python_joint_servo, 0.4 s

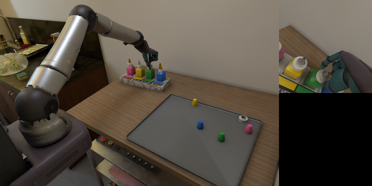R joints -17 61 -13 59 9 24 4, 778 130 124, 1 -1 -100, 100 5 1, 11, tips 2 29 125, 28 64 126, 6 45 69, -10 42 62, -22 40 56. Torso joints 771. Base. Camera -98 -552 627, 63 57 -53, 62 -78 -11
arm.servo_j([-0.291, 1.060, -0.222, 1.026, 0.157, 0.418, 0.074])
arm.gripper.move(0.011)
arm.move_thumb(0.002, 0.029, 0.125)
arm.move_index(0.028, 0.064, 0.126)
arm.move_middle(0.006, 0.045, 0.069)
arm.move_ring(-0.010, 0.042, 0.062)
arm.move_little(-0.022, 0.040, 0.056)
torso.move(0.771)
base.move(0.000, 0.000, 0.000)

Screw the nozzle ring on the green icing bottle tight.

arm.servo_j([-0.292, 1.060, -0.224, 1.026, 0.156, 0.419, 0.075])
arm.gripper.move(0.002)
arm.move_thumb(0.019, 0.039, 0.121)
arm.move_index(0.017, 0.055, 0.122)
arm.move_ring(-0.010, 0.042, 0.061)
arm.move_little(-0.022, 0.040, 0.055)
